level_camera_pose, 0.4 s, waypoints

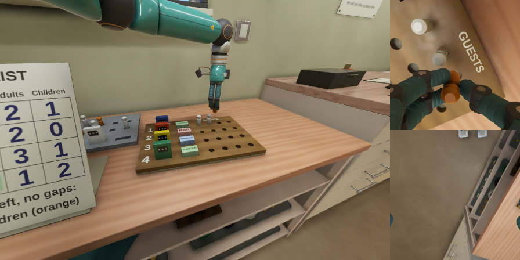R 284 -234 -82, 0 100 0, -70 0 72, 126, tips 0 -75 146, 12 74 147, -12 74 147. L 83 180 504, 1 100 -1, 33 1 94, 7, tips 0 12 145, 12 -13 146, -12 -12 146. Base. Head 46 30. Camera 1060, 0 51 86, 100 0 0
R571442230500600500430500572126t500500500i500500500m500500500 L521545376501600499533501594007t500500500i500500500m500500500 B500500500 E500500

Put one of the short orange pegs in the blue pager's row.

L526555376500600500530500595000t500490496i500508497m500509497
